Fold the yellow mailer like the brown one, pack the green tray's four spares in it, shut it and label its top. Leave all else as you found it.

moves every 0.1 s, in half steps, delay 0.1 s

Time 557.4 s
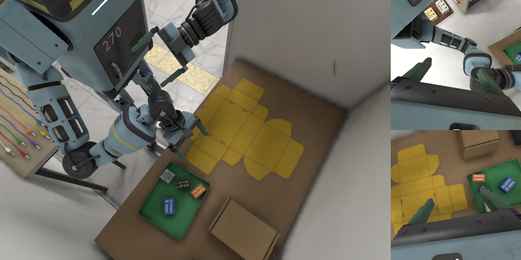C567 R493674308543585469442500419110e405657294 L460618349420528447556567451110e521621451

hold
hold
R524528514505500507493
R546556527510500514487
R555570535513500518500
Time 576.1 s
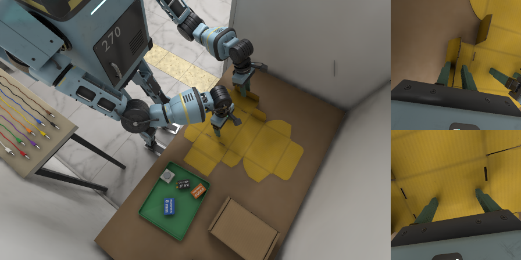C567 R523717346515598490442500419090e441660333 L548707382524594475441494420017e486673452

L519502521511498481491
L531500537506496473492
L529514535501496470495
L519518523499498480500
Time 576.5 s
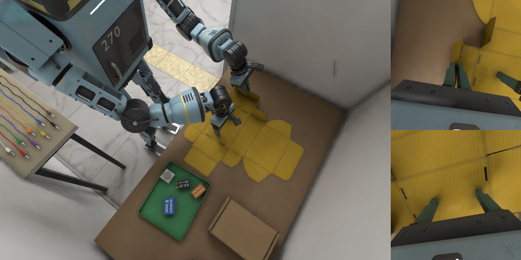C567 R523717346515598490442500419090e441660333 L552705387542588480443509418004e485674457

hold
L506514503500498500500
hold
L506510503502498500495
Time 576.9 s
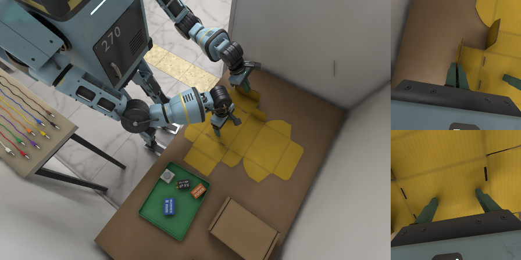C567 R523717346515598490442500419090e441660333 L553707388545587479443510418003e483676459

hold
L506506503
L501486496507496497500
L494460489511494494500
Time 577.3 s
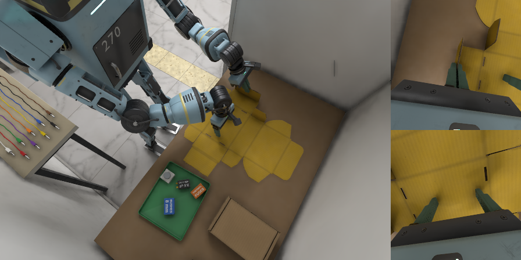C567 R523717346515598490442500419090e441660333 L552706387546587480443512419002e484675458

L485442478511492494500
L479444468509492493500
L474452460509492493500
L470462457507492495500
